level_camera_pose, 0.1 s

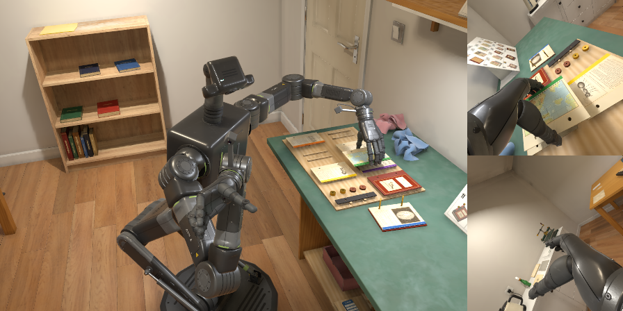R -49 564 696, 38 -4 -92, -92 0 -38, 96, tips 15 -12 123, 21 106 124, 4 106 125, -13 107 122, -28 104 102. L 461 887 1430, 0 100 -2, -20 2 98, 96, tips 15 15 122, 21 -109 123, 4 -109 124, -12 -108 121, -28 -103 103. Base. Camera 955, -3 51 86, 100 6 0
R488641424538496408408500462096t500500500i500500500m500500500r500500500l500500500 L615722607500600498480502598096t500500500i500500500m500500500r500500500l500500500 B500500500

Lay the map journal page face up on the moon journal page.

L617721593500600498482502598094t500496501i500502501m500501499r500501501
